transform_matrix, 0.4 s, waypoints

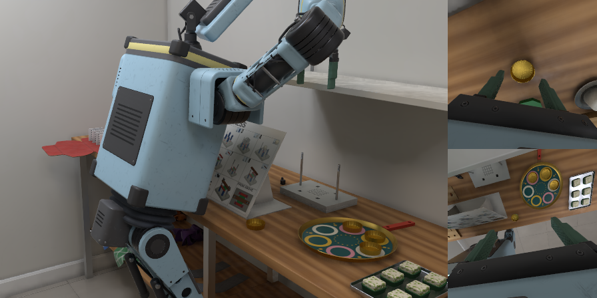R 290 -320 442, 0 0 -100, 0 -100 0, 110. L 493 554 62, 0 -1 -100, -52 -85 1, 71. Base. Camera -693 -1301 603, 55 80 -25, 83 -56 2
right matrix: 1.000 0.000 0.003 0.290 0.000 -1.000 0.001 -0.320 0.003 -0.001 -1.000 0.442; gripper: 0.110
left matrix: 0.855 -0.519 -0.002 0.493 -0.519 -0.855 -0.011 0.554 0.004 0.011 -1.000 0.062; gripper: 0.071
base: 0.000 0.000 0.000

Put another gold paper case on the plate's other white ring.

right matrix: 1.000 0.000 0.002 0.290 0.000 -1.000 0.001 -0.320 0.002 -0.001 -1.000 0.441
left matrix: 0.855 -0.518 0.002 0.492 -0.518 -0.855 -0.010 0.555 0.007 0.007 -1.000 0.018
